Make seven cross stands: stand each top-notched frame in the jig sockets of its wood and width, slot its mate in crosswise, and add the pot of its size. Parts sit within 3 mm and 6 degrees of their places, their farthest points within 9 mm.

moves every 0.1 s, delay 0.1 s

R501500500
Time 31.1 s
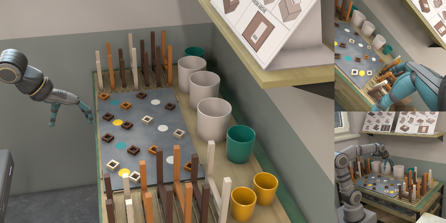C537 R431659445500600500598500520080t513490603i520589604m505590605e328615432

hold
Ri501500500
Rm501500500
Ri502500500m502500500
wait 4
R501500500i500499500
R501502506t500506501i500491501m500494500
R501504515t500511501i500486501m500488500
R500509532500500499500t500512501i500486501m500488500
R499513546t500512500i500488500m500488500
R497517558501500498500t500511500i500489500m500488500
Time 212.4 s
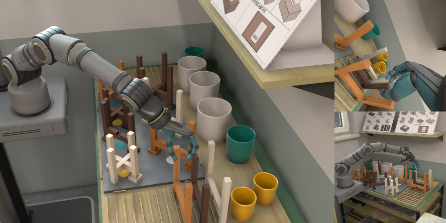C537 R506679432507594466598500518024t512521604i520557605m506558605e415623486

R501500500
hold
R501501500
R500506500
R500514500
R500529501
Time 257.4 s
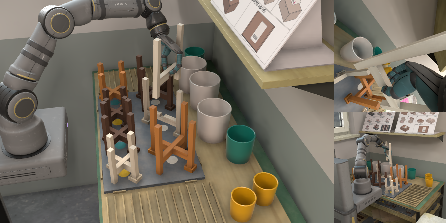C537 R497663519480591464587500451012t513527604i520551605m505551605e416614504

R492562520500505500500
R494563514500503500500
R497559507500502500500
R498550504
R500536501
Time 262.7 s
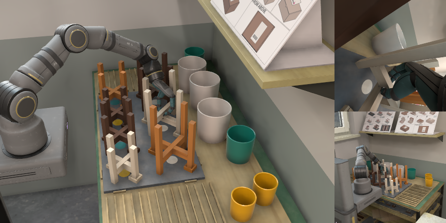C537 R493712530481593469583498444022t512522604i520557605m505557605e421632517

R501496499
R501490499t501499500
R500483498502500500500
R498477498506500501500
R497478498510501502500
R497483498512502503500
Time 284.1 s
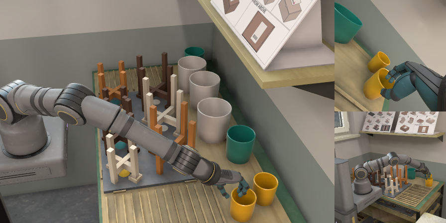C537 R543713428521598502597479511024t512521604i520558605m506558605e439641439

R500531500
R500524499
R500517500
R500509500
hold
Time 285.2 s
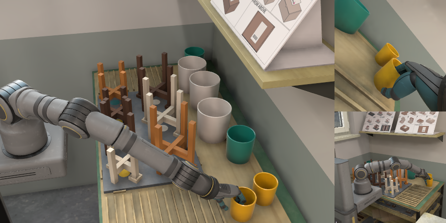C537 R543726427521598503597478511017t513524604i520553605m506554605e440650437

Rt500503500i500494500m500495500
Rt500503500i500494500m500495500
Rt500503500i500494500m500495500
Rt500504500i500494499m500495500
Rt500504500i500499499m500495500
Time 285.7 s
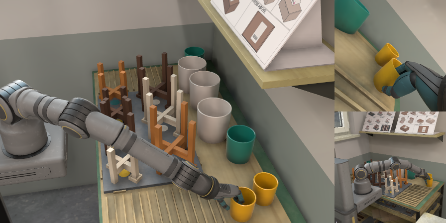C537 R543726427521598503597478511005t513528604i520546606m506546605e440650437

hold
Ri499497499m499499499
Rt501507498i498494499m499497498
Rt501508497m499496497
Rt501509497i499494499m500494498
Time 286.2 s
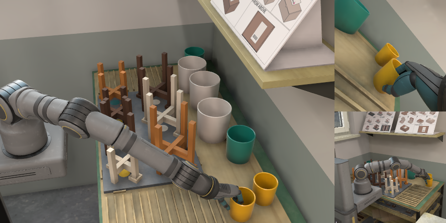C537 R543726427521598503597478511001t513530604i520544605m505544605e440650437

hold
hold
Rm499495497
hold
hold
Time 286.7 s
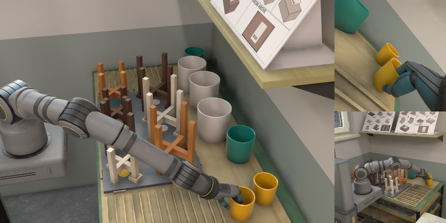C537 R543726427521598503597478511000t513530604i520542606m506543605e440650437

R499499500500500498500
R499496500500500496500
R499492500501500494500
R498485499501500494500
R492474498503500499500
R483465497506500505500
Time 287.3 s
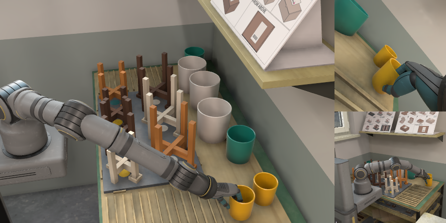C537 R543724427527596503596473510000t513530604i520542606m505543605e437649433

R471461495509499512500t501511496
R461463493511499516500t501512496i498495498
R452465491512499518500t502513496i498494498m499494497
R447466491512499518500
R443467490511499515500
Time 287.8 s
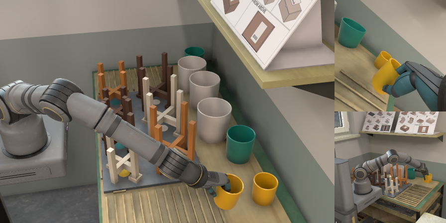C537 R530708426511598516599487509000t512530604i520542606m505544605e431632434

R441469491508498512500
R439470491506498508500
R438470492
R438470492500498500500
R438470493497498496500
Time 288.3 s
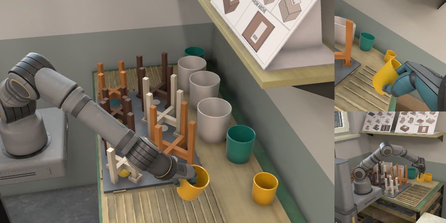C537 R503695423495596527599502510000t512530604i520542606m505543605e416615434

R437471493495498491500
R437472493493498487500
R439474494490498484500
R445476495489498483500
R454480497489499484500
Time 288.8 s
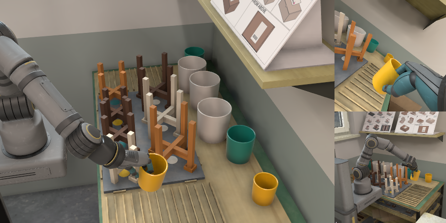C537 R476682419509598519598488513000t512530604i520542606m505543605e394599446

R465484497491499486500
R477490498494499490500
R486494498496499493500
R493497499
hold
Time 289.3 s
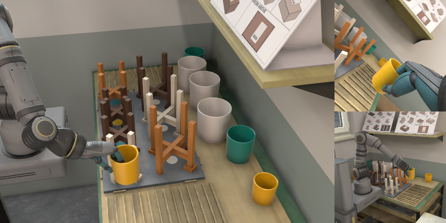C537 R461676418528596506594472517000t512530604i520542605m505543605e389595462

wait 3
R501499500
hold
R501499499
hold
hold
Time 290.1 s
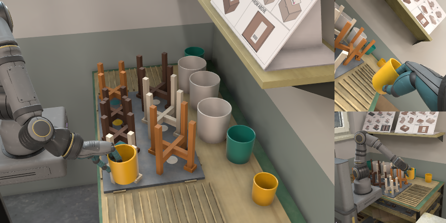C537 R460675418529596505594471517000t512530604i520542605m505543605e389595463

R501500500
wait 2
B500502500
B500510500
Rt501513495i498494497m500495497 B500522500
B500534500
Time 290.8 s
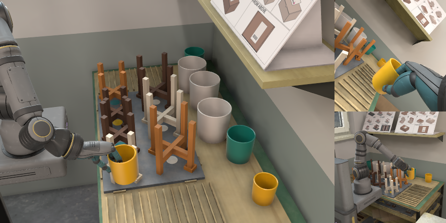C537 R460676419529596506594471517000t512530604i520542605m505543605e388595466

B501545501
B501554501
B501562501
B500567500
B501570500
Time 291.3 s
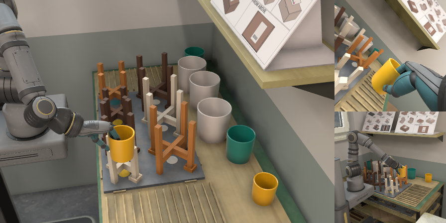C537 R456676442529596506594471518000t512531604i520542605m506544606e384595487

B501571500
B501570501
B500567501
B500561501
B501554500
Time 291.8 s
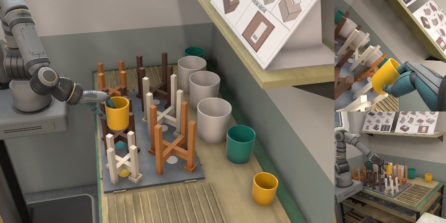C537 R450676477529596505594471518000t512531604i520542605m506544606e378595521

B501545500
B501535500
B500523500
B500511500
hold
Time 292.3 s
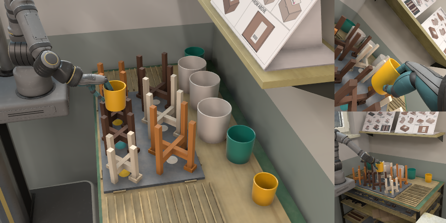C537 R446675498529596505594471518000t512531604i520542605m506544606e374595542

hold
hold
hold
R500499493
R500499483501500500500
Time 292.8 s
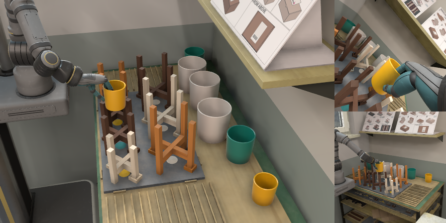C537 R445676499529596506594471518000t512531604i520542605m506544606e373595543

R500499466502500499500
R503500452502500498500m499493497
R509501442502499498500t502511497
R514505440502499498500
R517511447502500499500
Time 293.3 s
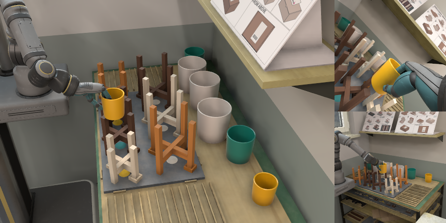C537 R446676483530595508593469518000t512531604i520542605m506544606e373598528

R516518459502500499500
R512519476
R507516489
R503509497
hold
